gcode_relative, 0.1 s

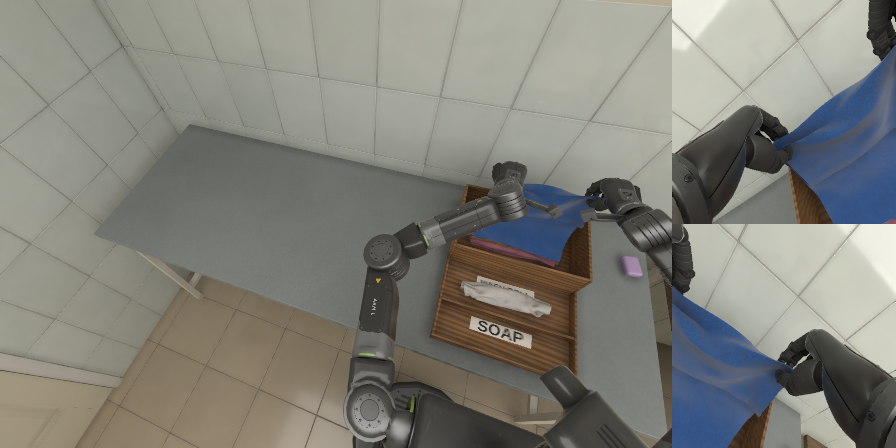R 708 -186 270, 42 3 -91, 90 9 42, 2, tips 16 42 123, 21 60 126, 4 59 125, -13 54 122, -28 55 109. L 707 20 258, 42 -4 -91, -90 9 -42, 6, tips 16 -41 122, 21 -62 126, 4 -62 125, -13 -56 121, -28 -58 109. Base. Camera 5 223 1010, 48 25 -84, 35 -93 -7

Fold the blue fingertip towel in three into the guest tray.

T1 G91 G1 X4.1 Y-0.2 Z-3.7 A-0.2 B-0.6 C0.4 S0.0
T2 G91 G1 X4.5 Y0.0 Z-4.1 A0.1 B-0.6 C0.1 S0.0
